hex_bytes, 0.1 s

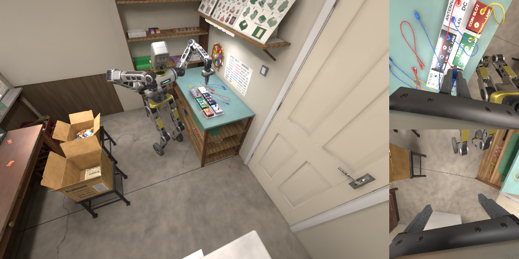R -270 689 895, 0 100 0, 71 0 71, 110. L 143 810 1427, 1 100 -1, -87 0 -49, 11. Base. Camera 1882, 2 73 68, 100 -2 0

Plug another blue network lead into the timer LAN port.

8008008008008008000007B38909338046B8847FFF800800800
